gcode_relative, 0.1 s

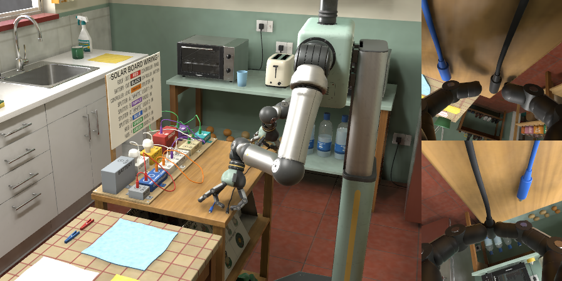R 280 -314 34, 3 -53 -85, 94 -28 21, 6, tips 0 -14 128, 23 90 138, 0 10 131, -23 91 138. L 336 259 10, 8 52 -85, -97 -17 -20, 20, tips 0 20 129, 23 -102 129, 0 -18 131, -23 -102 129. Base. Camera -57 1860 947, 25 -89 -37, -96 -28 1

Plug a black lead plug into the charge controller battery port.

T1 G91 G1 X0.0 Y0.0 Z0.0 A0.0 B0.0 C0.0 S2.3
T2 G91 G1 X0.1 Y0.4 Z-2.4
